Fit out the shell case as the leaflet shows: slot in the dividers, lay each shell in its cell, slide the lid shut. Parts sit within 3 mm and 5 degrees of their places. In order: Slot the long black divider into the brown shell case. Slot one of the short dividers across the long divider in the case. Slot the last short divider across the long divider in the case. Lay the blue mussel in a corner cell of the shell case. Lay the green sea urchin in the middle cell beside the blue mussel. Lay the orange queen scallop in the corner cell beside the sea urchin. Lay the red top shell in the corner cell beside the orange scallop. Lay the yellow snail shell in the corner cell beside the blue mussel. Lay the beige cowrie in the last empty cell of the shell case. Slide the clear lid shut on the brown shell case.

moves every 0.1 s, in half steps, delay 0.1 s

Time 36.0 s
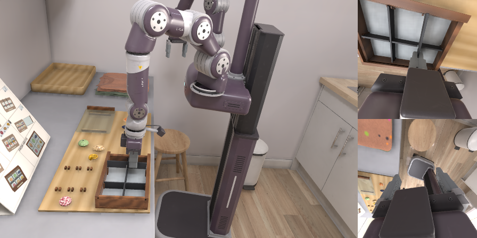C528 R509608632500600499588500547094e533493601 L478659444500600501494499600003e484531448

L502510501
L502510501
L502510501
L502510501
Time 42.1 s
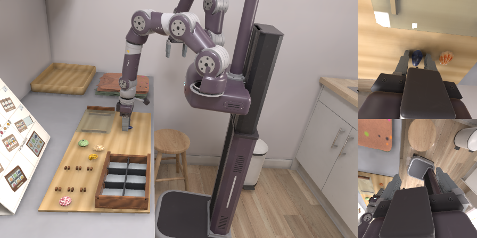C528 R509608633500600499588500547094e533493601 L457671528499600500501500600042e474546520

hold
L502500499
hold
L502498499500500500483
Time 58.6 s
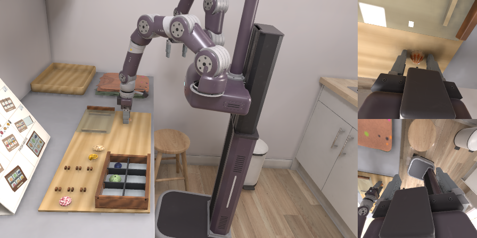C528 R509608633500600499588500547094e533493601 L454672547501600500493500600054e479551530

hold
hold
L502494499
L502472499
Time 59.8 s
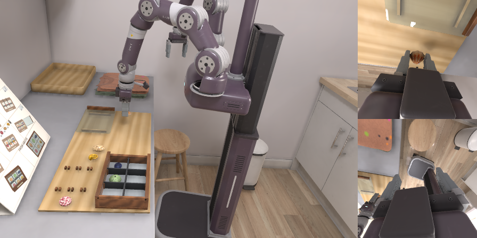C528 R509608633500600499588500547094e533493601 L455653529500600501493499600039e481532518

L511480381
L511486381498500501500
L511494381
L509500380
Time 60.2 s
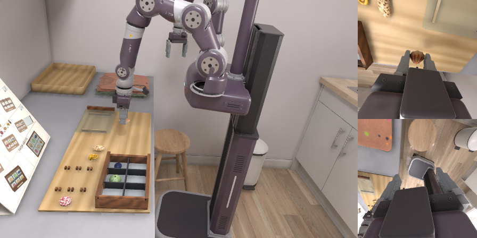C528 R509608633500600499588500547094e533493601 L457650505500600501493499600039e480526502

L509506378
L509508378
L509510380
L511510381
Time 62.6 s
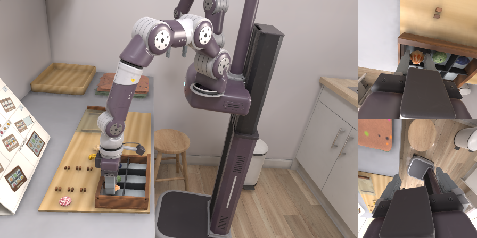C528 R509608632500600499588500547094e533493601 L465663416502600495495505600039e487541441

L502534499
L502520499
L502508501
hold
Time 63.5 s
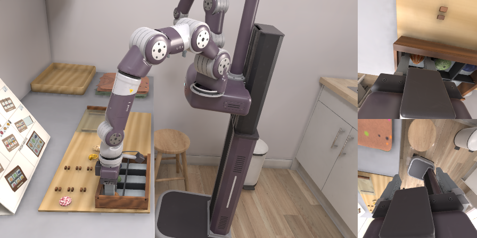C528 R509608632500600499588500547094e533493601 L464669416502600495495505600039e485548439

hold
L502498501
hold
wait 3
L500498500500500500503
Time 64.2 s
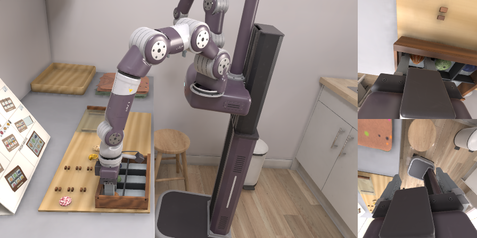C528 R509608632500600499588500547094e533493601 L464669416502600495495505600039e485548439

hold
L501488502
L503466505
L503446505
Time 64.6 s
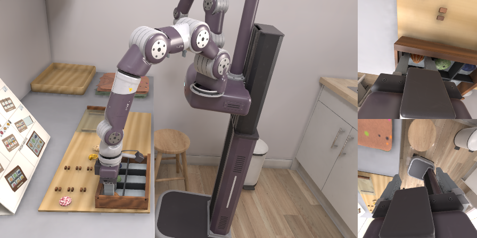C528 R509608632500600499588500547094e533493601 L464667416502600495495505600042e485547440

L499436504
L480442497501500502500
L447454488505498503500
L419470479508498502500
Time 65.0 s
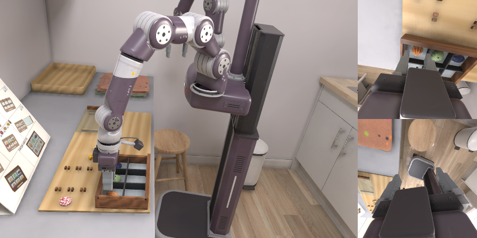C528 R509608632500600499588500547094e533493601 L462655416501600496494505600042e487538442

L403484475508500502500
L398494471506498502500
L398502471
L410504472
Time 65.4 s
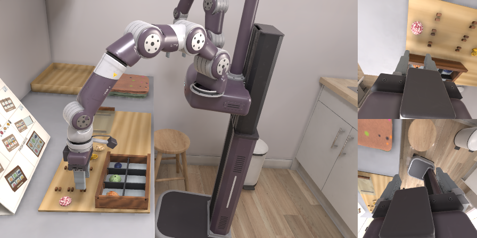C528 R509608632500600499588500547094e533493601 L441653410501600500493500600042e481544442

L427506479499498504500
L454504486499498504500
L481502493
hold
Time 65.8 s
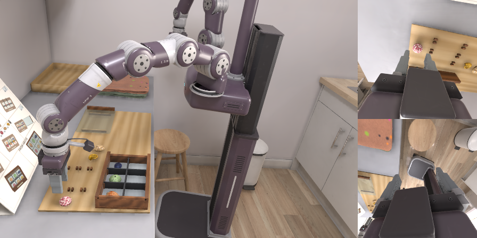C528 R509608632500600499588500547094e533493601 L428654405501600501492499600042e475558441

hold
hold
hold
L509526504500500500508
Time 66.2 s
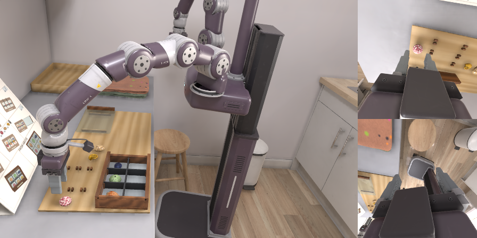C528 R509608632500600499588500547094e533493601 L428654405500600500492500600042e475559441

L519556507
L519568507
L510560503
L506548502
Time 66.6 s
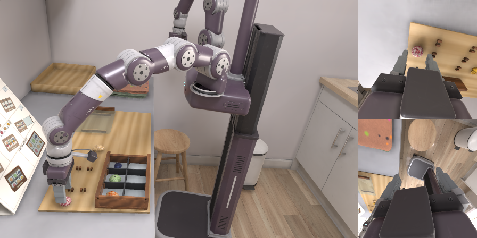C528 R509608632500600499588500547094e533493601 L431665406500600501492499600050e475565441

L504536501
L502516501
hold
hold
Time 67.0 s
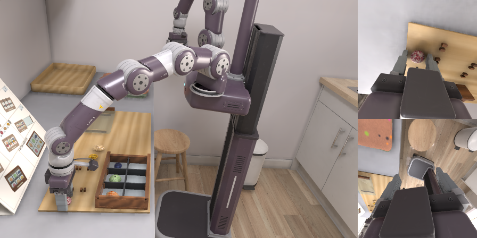C528 R509608632500600499588500547094e533493601 L431671406500600500492500600050e475572440

L501498502
hold
hold
hold
L501498502
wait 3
L502498501500500500483
hold
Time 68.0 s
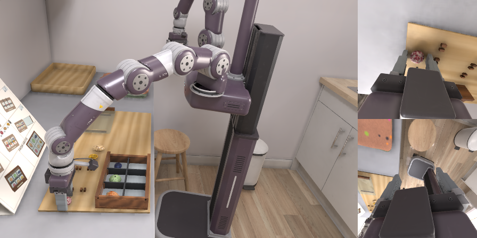C528 R509608632500600499588500547094e533493601 L431672407500600500492500600050e475572441

hold
hold
L502482501
L504456501
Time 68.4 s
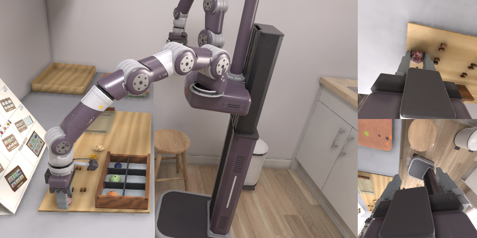C528 R509608632500600499588500547094e533493601 L431672407500600500492500600035e475572441

L506434502
L513428505
L535434507
L573450515
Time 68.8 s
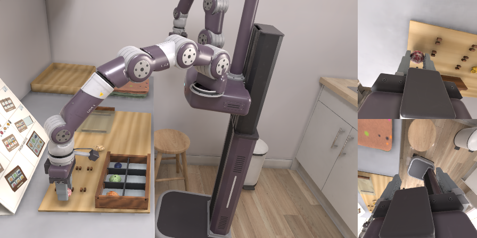C528 R509608632500600499588500547094e533493601 L432661407500600500492500600035e476560441

L604466521
L618480525501502498500
L622492524
L622502524
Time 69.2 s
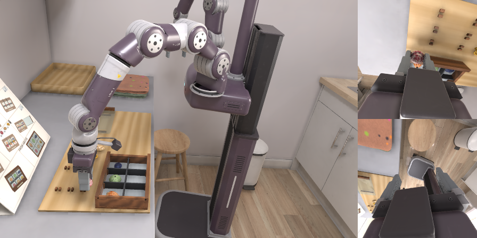C528 R509608632500600499588500547094e533493601 L450653411499600500492500600035e484542441

L614508522499500498500
L605512519
L589516517497502497500
L573518513495502497500
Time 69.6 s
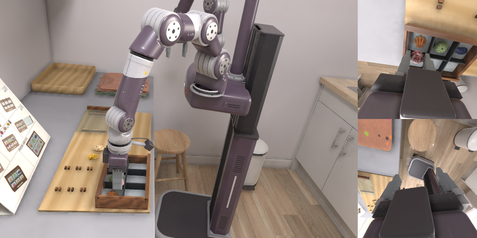C528 R509608632500600499588500547094e533493601 L473655415499600499493501600035e494534439

L549514511
L523506506
L506500502
hold
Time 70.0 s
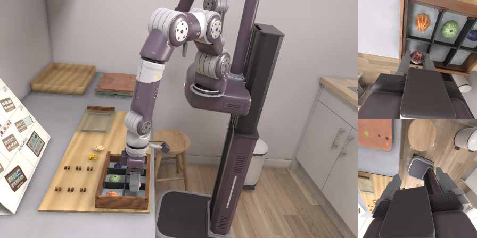C528 R509608632500600499588500547094e533493601 L483658418500600497494503600035e497534438

hold
L500516500
L500534500
L502544501
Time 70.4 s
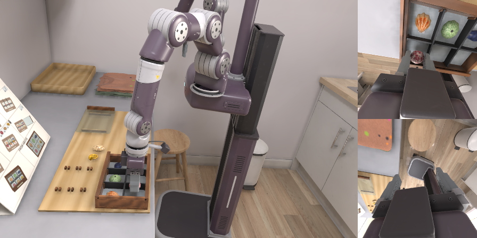C528 R509608632500600499588500547094e533493601 L483659417501600497494503600035e497535438

L500544500
L500534500
L502522501
hold
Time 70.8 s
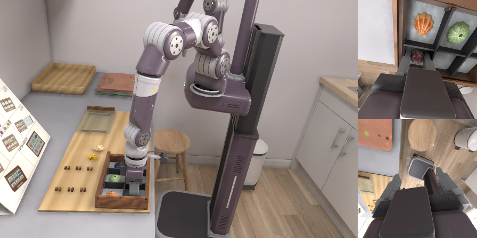C528 R509608632500600499588500547094e533493601 L483668417501600498494503600035e495543435

L502502501
hold
hold
L500498500
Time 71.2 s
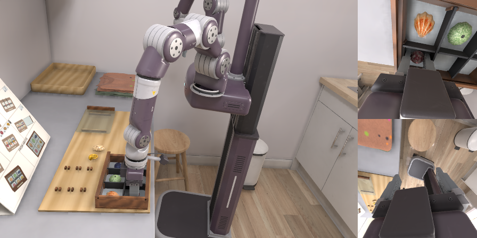C528 R509608632500600499588500547094e533493601 L483669417501600497494503600035e495544435

hold
hold
hold
L502498501500500500503
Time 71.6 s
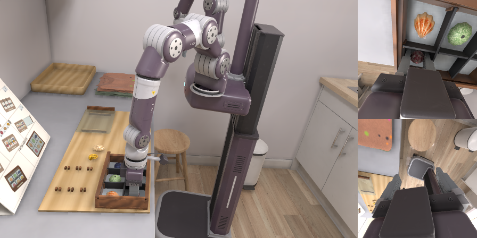C528 R509608632500600499588500547094e533493601 L483669417501600497494503600035e495544435

hold
hold
L501482502
L501456502
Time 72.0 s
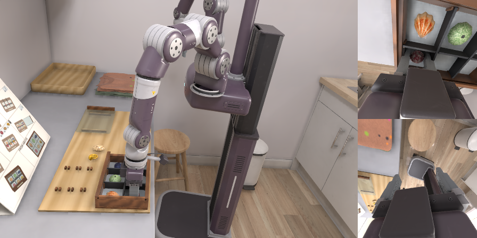C528 R509608632500600499588500547094e533493601 L483669417501600497494503600038e495544435

L498438506
L495434511500498500500
L475444531502482501500
L448460555504464501500
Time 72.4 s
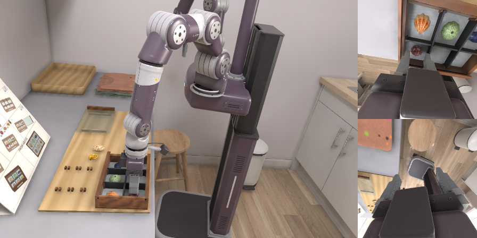C528 R509608632500600499588500547094e533493601 L482658418501600497493503600038e497534439

L427474572504454501500
L421482581504452501500
L418486582503452503500
L418492582503450503500
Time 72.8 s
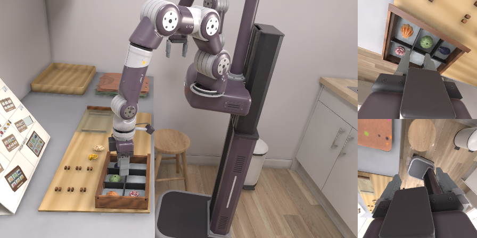C528 R509608632500600499588500547094e533493601 L469652431501600498465502594038e490530449

L418498582503448503500
L418502584503444503500
L418508584503444503500
L418510582504446501500
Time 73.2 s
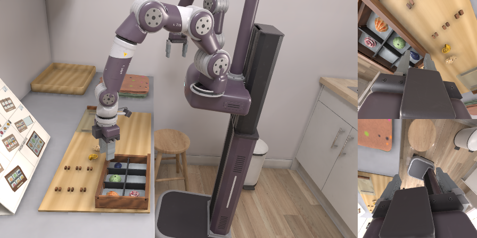C528 R509608632500600499588500547094e533493601 L452651447501600499433501574038e480531462

L427510572502454501500
L441510559501462502500
L463506538501476502500
hold
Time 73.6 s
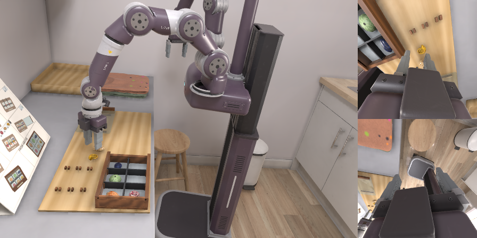C528 R509608633500600499588500547094e533493601 L436653462501600499412501548038e472537472

L497498503501498502500
hold
hold
hold
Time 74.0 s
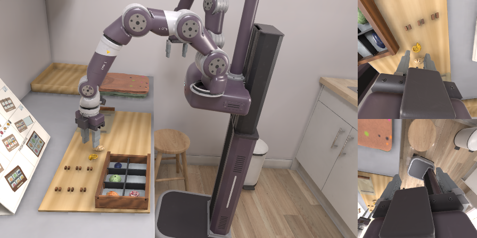C528 R509608632500600499588500547094e533493601 L434654464500600500410501544038e472537473

hold
L502500499
hold
hold
L505528505500500500508
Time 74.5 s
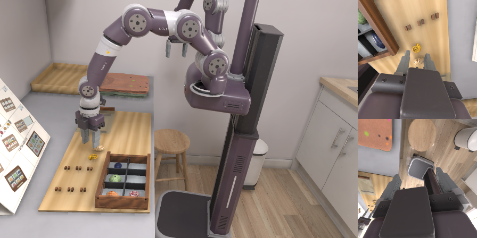C528 R509608632500600499588500547094e533493601 L434654464500600500410500544038e471538473

L510556511
L510568511
L505560505
L504548501
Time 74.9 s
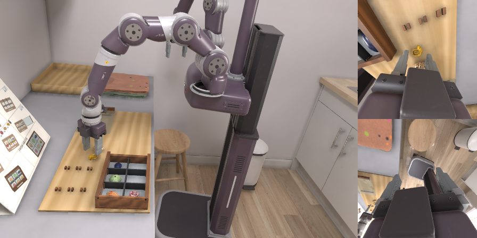C528 R509608633500600499588500547094e533493601 L435665466501600500410501544046e469545473

L504534501
L502516501
L500504500
hold
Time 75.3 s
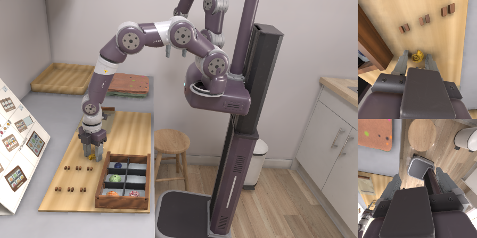C528 R509608632500600499588500547094e533493601 L436671466500600500410500544046e467551473

hold
L502498499500500500483
hold
hold
hold
